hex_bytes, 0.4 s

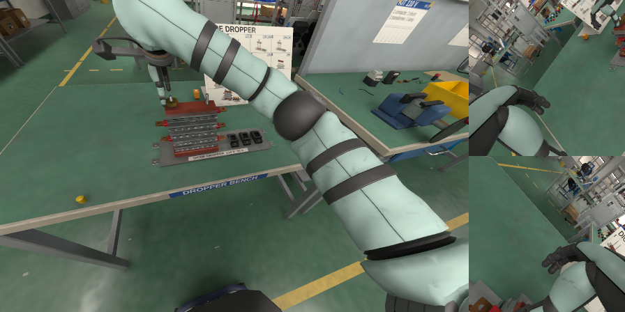R -159 220 390, 1 100 -1, -29 1 96, 63, tips 18 -1 104, 20 74 105, 6 74 105. L -448 76 109, 0 100 0, 9 0 -100, 72, tips 12 3 105, 21 -82 105, 5 -82 105. Base. Camera 396, 7 76 65, 100 -9 0

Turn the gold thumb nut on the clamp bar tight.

6EB7D58008008008005797D08237F68008008008008008008067F48028008008001A1800800800800800800800800800804803801
